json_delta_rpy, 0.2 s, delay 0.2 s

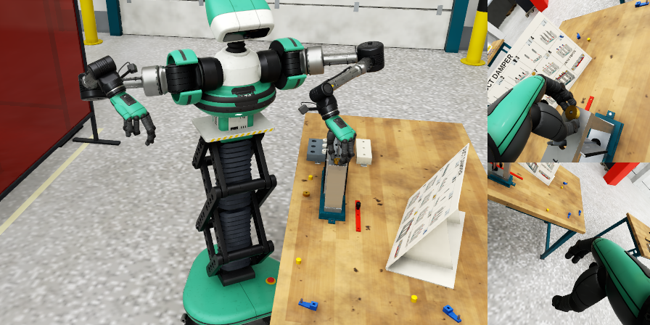R 311 -429 350, -2 -1 -100, 82 57 -2, 68, tips 15 5 124, 24 88 125, 6 88 125, -9 40 66, -21 39 59. L 453 180 222, 1 -1 -100, -95 -31 -1, 21, tips 15 -29 124, 24 -65 126, 6 -65 125, -10 -40 66, -21 -39 60. Base. Camera 1678 -653 1012, -81 33 -49, 38 93 0

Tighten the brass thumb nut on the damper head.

{"left": {"position": {"x": 0.3, "y": 0.2, "z": -0.1}, "rotation": {"roll": 0.1, "pitch": 0.0, "yaw": -0.2}, "grip": 0.05, "thumb": {"thumb_x": 1.4, "thumb_y": -7.3, "thumb_z": -2.2}, "index": {"index_x": 0.2, "index_y": 1.4, "index_z": -1.1}, "middle": {"middle_x": 0.1, "middle_y": 3.2, "middle_z": -1.7}, "ring": {"ring_x": 0.0, "ring_y": 0.0, "ring_z": -1.9}, "little": {"little_x": 0.5, "little_y": -0.1, "little_z": -1.9}}}
